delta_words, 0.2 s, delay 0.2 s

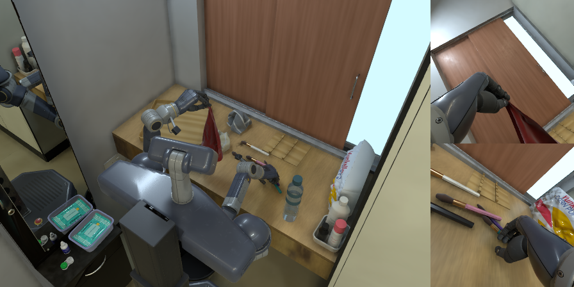R 223 1421 1138, 11 99 8, 82 -14 56, 14, tips 15 32 124, 21 61 125, 4 61 125, -12 62 122, -28 64 110. L -45 988 1183, 70 55 46, -46 83 -31, 0, tips 14 -41 125, 25 -48 125, 4 -48 125, -12 -47 121, -28 -49 110. Base. Camera 2235, -1 72 70, 100 1 0

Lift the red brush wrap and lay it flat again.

R right 14 down 2 away 12 ccw 4 close 1t501500501i500500500m500500500r500500500l500501500 L right 0t504476490i495511495m500505497r500500500l500500500 B500500500
